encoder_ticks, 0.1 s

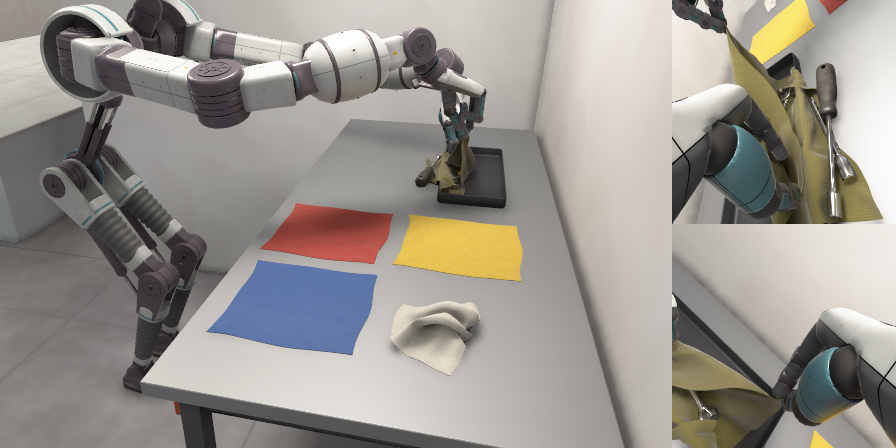R joints 114 26 -74 64 65 -57 21, 1027 -90 1040, 13 5 -99, 94 31 14, 0, tips 12 56 150, 26 62 153, 9 56 79. L joints 106 21 -62 44 92 -69 -62, 999 130 917, 15 4 -99, -27 96 -1, 18, tips 21 -31 153, 23 -85 154, 9 -54 93. Torso joints 403. Base. Camera 1040 -1446 1435, -22 87 -44, 97 24 0
3350,2339,1209,2771,2784,1395,2286,0,12,56,150,26,62,153,9,56,79,3252,2285,1342,2554,3093,1267,1344,18,21,-31,153,23,-85,154,9,-54,93,403,0,0,2048

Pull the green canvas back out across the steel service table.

3350,2339,1209,2771,2784,1395,2286,0,25,81,138,31,35,138,9,56,79,3244,2290,1343,2566,3088,1278,1330,18,22,-31,153,23,-85,154,9,-54,93,403,0,0,2048
